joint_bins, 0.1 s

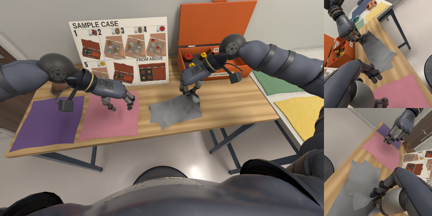R joints 73 61 -75 115 105 -63 -40, 434 -164 953, 0 0 -100, 3 100 0, 0, tips 13 37 125, 23 47 125, 6 48 125, -10 43 56, -22 42 51. L joints 92 57 -96 124 102 -51 -24, 399 110 962, 0 0 -100, -8 100 0, 41, tips 15 -19 125, 24 -75 126, 6 -75 126, -10 -40 66, -21 -39 60. Torso joints 679. Base. Head -8 58. Camera 118 -10 1376, 52 -7 -85, -14 -99 0

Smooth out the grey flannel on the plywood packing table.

127 129 128 129 127 129 130 0 128 128 128 128 128 128 128 128 128 128 128 128 128 128 128 128 128 128 128 128 128 128 109 128 128 128 128 128 128 128 128 128 128 128 128 128 128 128 128 128 128 128 128 128
